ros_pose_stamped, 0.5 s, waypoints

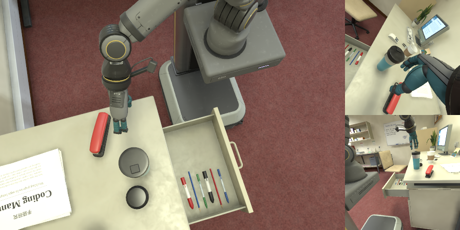R 282 -380 451, 0 1 -100, 91 -42 0, 56, tips 13 6 104, 18 74 106, 3 74 105. Camera 499 -312 1125, -27 7 -96, 27 96 0
pose: {position: {x: 0.2818, y: -0.3804, z: 0.4514}, orientation: {x: -0.842, y: -0.540, z: -0.001, w: 0.003}}
gripper: {position: 0.0555}
thumb: {thumb_x: 0.0128, thumb_y: 0.0059, thumb_z: 0.1044}
index: {index_x: 0.0177, index_y: 0.0740, index_z: 0.1055}
middle: {middle_x: 0.0035, middle_y: 0.0740, middle_z: 0.1052}

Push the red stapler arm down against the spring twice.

pose: {position: {x: 0.2939, y: -0.4806, z: 0.3979}, orientation: {x: -0.916, y: -0.400, z: 0.000, w: -0.002}}
gripper: {position: 0.0392}
thumb: {thumb_x: 0.0128, thumb_y: 0.0141, thumb_z: 0.1044}
index: {index_x: 0.0176, index_y: 0.0653, index_z: 0.1055}
middle: {middle_x: 0.0035, middle_y: 0.0644, middle_z: 0.1053}
